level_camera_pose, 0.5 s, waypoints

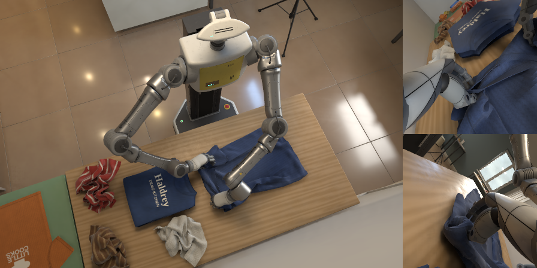R 36 1627 389, 42 90 -8, 72 -28 63, 30, tips 15 27 134, 24 74 136, 6 74 136, -11 74 131. L 104 1628 194, 8 100 3, 94 -9 33, 22, tips 16 -34 133, 25 -73 135, 7 -71 135, -11 -69 132. Base. Camera 2459, 0 94 33, 100 0 0
R509907347542590492572472563030t500500500i500500500m500500500r500500500 L526907299508600503594491533022t500500500i500500500m500500500r500500500 B500500500

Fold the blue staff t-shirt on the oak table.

R508907347542590492572472563031 L525907298507600503594493533022t500501501i500501500m500501500r500502500
